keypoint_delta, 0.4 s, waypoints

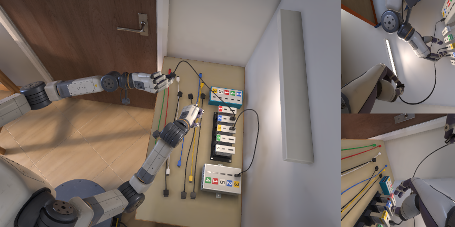R 158 1017 424, 65 75 10, 0 -13 99, 30, tips 14 25 125, 24 69 125, 7 69 125, -10 40 66, -22 39 60. L 31 859 528, 86 10 51, -49 43 75, 0, tips 16 -39 124, 16 -57 125, 6 -46 62, -10 -43 56, -22 -42 51. Base. Camera 2000, 4 91 40, 100 -4 0

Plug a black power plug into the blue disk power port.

R461463492476518536455520525t500500500i500500500m500500500r500500500l501500499 L495585485488418511489429508t501488496i502512496m500500500r500500500l501501501 B500500500
